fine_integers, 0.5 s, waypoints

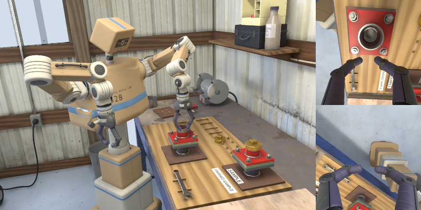R 301 -304 242, 0 1 -100, -100 0 0, 24, tips 0 -21 130, 0 20 130. L 386 108 190, 0 0 -100, 57 82 0, 26, tips 0 21 146, 0 -21 147. Base. Camera 1109 -952 740, -61 73 -32, 78 62 -7
30090,-30430,24166,-22150,22220,61,2441,0,-2079,13014,0,2021,13028,38569,10799,19042,9371,29961,-29,2557,0,2143,14639,0,-2074,14671,0,0,0

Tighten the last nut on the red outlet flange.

30104,-30427,24174,-22153,22224,56,2450,0,-2083,13006,0,2032,13020,36046,7796,17048,20080,24136,-160,2539,0,2199,14627,0,-2056,14673,0,-4,-1
